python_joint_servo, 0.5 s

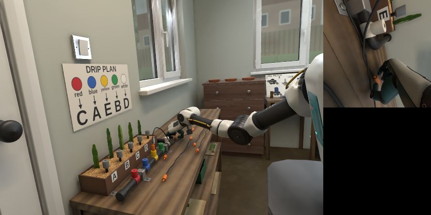R joints 54 29 54 21 -50 -50, 687 -554 5, 21 -53 -82, 93 36 0, 14, tips 17 26 106, 17 67 107, 6 44 74, -10 40 66, -22 39 59. Torso joints 188. Base. Camera 206 465 409, 47 -86 -18, -88 -47 -8
arm.servo_j([0.945, 0.499, 0.937, 0.372, -0.877, -0.870])
arm.gripper.move(0.014)
arm.move_thumb(0.017, 0.026, 0.106)
arm.move_index(0.017, 0.067, 0.107)
arm.move_middle(0.006, 0.044, 0.074)
arm.move_ring(-0.010, 0.040, 0.066)
arm.move_little(-0.022, 0.039, 0.059)
torso.move(0.188)
base.move(0.000, 0.000, 0.000)

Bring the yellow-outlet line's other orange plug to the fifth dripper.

arm.servo_j([0.946, 0.496, 0.922, 0.375, -0.862, -0.876])
arm.gripper.move(0.009)
arm.move_thumb(0.017, 0.031, 0.106)
arm.move_index(0.017, 0.062, 0.107)
